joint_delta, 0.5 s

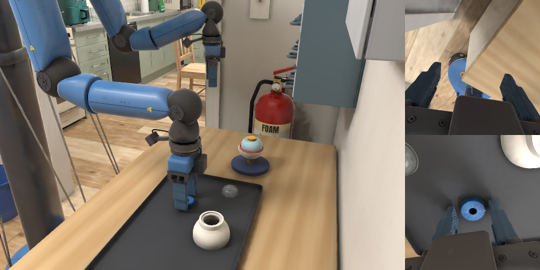R joints 25 3 88 0 -91 -4, 417 -370 25, -1 0 -100, -36 -93 0, 50. L joints -11 16 96 0 -113 11, 516 129 169, 0 0 -100, 0 -100 0, 94. Torso joints 758. Base. Camera 421 -995 473, 5 91 -42, 100 -6 0

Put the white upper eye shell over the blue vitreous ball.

R500502486500513500483 B500500500
